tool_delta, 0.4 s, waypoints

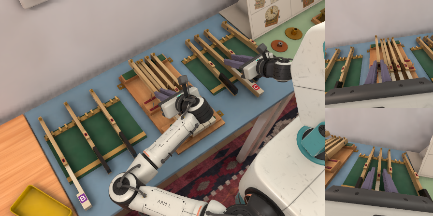R 278 938 810, -50 55 67, 80 0 60, 29. L -7 899 617, -45 61 65, 82 0 57, 13. Base. Camera 1870, 0 85 53, 100 0 0

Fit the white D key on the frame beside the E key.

R494502507500500500500 L492499507501500499487 B500500500
